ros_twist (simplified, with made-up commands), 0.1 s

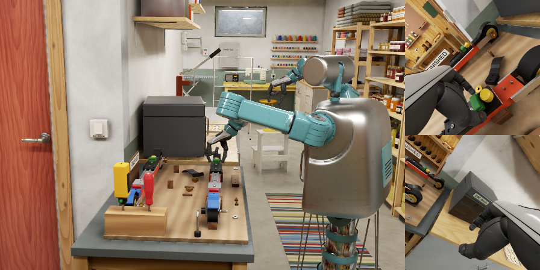R 460 -308 1217, 17 5 -98, 95 26 18, 21, tips 15 22 125, 15 72 126, 6 44 74. L 529 130 997, 0 0 -100, -86 -50 0, 27, tips 14 -18 124, 15 -75 125, 6 -44 66. Base. Camera -410 1676 1495, 54 -82 -21, -84 -55 1

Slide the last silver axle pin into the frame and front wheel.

right_twist: {linear: {x: 0.000, y: 0.000, z: 0.000}, angular: {x: 0.00, y: 0.00, z: 0.00}}
right_gripper: {position: 0.022}
right_thumb: {thumb_x: 0.000, thumb_y: 0.000, thumb_z: 0.000}
right_index: {index_x: 0.000, index_y: 0.000, index_z: 0.000}
right_middle: {middle_x: 0.000, middle_y: 0.000, middle_z: 0.000}
left_twist: {linear: {x: 0.000, y: 0.000, z: 0.000}, angular: {x: 0.00, y: 0.00, z: 0.00}}
left_gripper: {position: 0.028}
left_thumb: {thumb_x: 0.005, thumb_y: -0.012, thumb_z: -0.001}
left_index: {index_x: 0.000, index_y: 0.000, index_z: 0.000}
left_middle: {middle_x: 0.000, middle_y: 0.000, middle_z: 0.010}
cmd_vel: {linear: {x: 0.000, y: 0.000}, angular: {z: 0.00}}
